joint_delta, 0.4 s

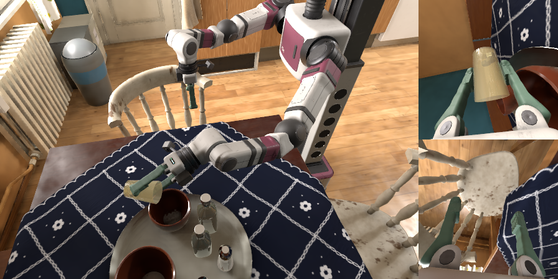R joints 90 -8 26 -164 108 -148, 520 84 65, 0 0 -100, 0 100 0, 100. L joints 46 54 51 -143 34 -76, 690 522 134, 90 34 -27, -19 -25 -95, 48. Torso joints 533. Camera 562 891 689, -8 -67 -74, -99 17 -4

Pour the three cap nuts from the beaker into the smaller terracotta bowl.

R499500502499501500500 L464505532475449703497
